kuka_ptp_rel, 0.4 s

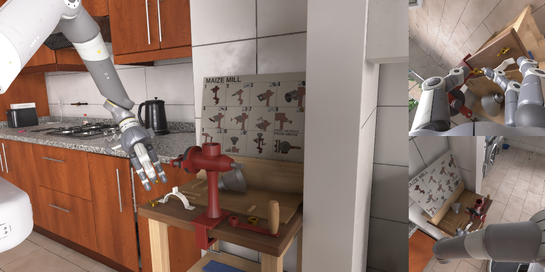R joints -18 37 10 102 -63 79 -23, 549 81 109, -2 -58 -81, 59 65 -48, 32, tips 0 -29 175, 30 94 176, 0 27 177, -30 95 176. Torso joints 796. Base. Camera 10 -628 389, 73 66 -18, 66 -75 -4

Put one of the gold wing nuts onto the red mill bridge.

PTP_REL {A1 -1.29, A2 -0.48, A3 -0.79, A4 0.94, A5 -1.11, A6 -0.17, A7 5.00}
GRIP(17.3)
SET_thumb({thumb_x 0.0, thumb_y -3.0, thumb_z 1.0})
SET_middle({middle_x 0.0, middle_y 3.1, middle_z 3.0})
SET_ring({ring_x 0.0, ring_y -0.9, ring_z -0.1})
